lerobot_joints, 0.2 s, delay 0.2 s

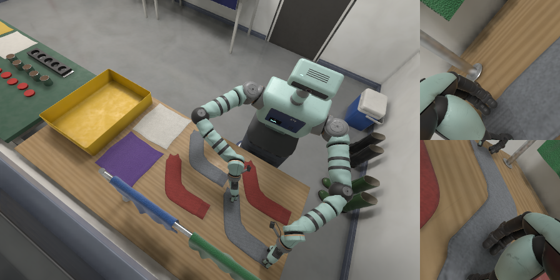R joints 87 53 -82 108 66 -63 79, 548 -73 825, 0 0 -100, 89 45 0, 36, tips 13 15 105, 18 63 105, 4 64 105. L joints 84 41 -70 58 78 -60 53, 729 183 825, 0 0 -100, -100 8 0, 36, tips 13 -15 104, 18 -63 105, 4 -64 105. Torso joints 175. Base. Camera 904 -133 1832, -50 -17 -85, -46 88 10
{"right_j1.pos": 86.8, "right_j2.pos": 53.3, "right_j3.pos": -82.4, "right_j4.pos": 108.0, "right_j5.pos": 66.4, "right_j6.pos": -63.4, "right_j7.pos": 78.9, "right_grip.pos": 45, "right_thumb_x.pos": 12.8, "right_thumb_y.pos": 14.7, "right_thumb_z.pos": 104.6, "right_index_x.pos": 17.6, "right_index_y.pos": 63.1, "right_index_z.pos": 105.4, "right_middle_x.pos": 3.7, "right_middle_y.pos": 64.0, "right_middle_z.pos": 105.3, "left_j1.pos": 84.2, "left_j2.pos": 41.3, "left_j3.pos": -70.0, "left_j4.pos": 57.6, "left_j5.pos": 78.2, "left_j6.pos": -59.5, "left_j7.pos": 53.4, "left_grip.pos": 45, "left_thumb_x.pos": 13.0, "left_thumb_y.pos": -15.1, "left_thumb_z.pos": 104.4, "left_index_x.pos": 17.6, "left_index_y.pos": -63.4, "left_index_z.pos": 105.3, "left_middle_x.pos": 3.7, "left_middle_y.pos": -63.6, "left_middle_z.pos": 105.3, "t1.pos": 175.4, "forward.pos": 0.0, "left.pos": 0.0, "turn_left.pos": 0.0}

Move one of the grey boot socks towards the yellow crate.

{"right_j1.pos": 86.3, "right_j2.pos": 53.1, "right_j3.pos": -82.5, "right_j4.pos": 107.8, "right_j5.pos": 65.8, "right_j6.pos": -63.2, "right_j7.pos": 79.0, "right_grip.pos": 45, "right_thumb_x.pos": 12.2, "right_thumb_y.pos": 14.4, "right_thumb_z.pos": 104.4, "right_index_x.pos": 17.7, "right_index_y.pos": 63.0, "right_index_z.pos": 105.4, "right_middle_x.pos": 3.6, "right_middle_y.pos": 63.9, "right_middle_z.pos": 105.3, "left_j1.pos": 83.9, "left_j2.pos": 41.0, "left_j3.pos": -70.1, "left_j4.pos": 57.4, "left_j5.pos": 77.6, "left_j6.pos": -59.0, "left_j7.pos": 53.4, "left_grip.pos": 44, "left_thumb_x.pos": 13.0, "left_thumb_y.pos": -14.4, "left_thumb_z.pos": 104.2, "left_index_x.pos": 17.6, "left_index_y.pos": -63.0, "left_index_z.pos": 105.3, "left_middle_x.pos": 3.7, "left_middle_y.pos": -64.1, "left_middle_z.pos": 105.3, "t1.pos": 175.5, "forward.pos": 0.1, "left.pos": 0.0, "turn_left.pos": 0.0}
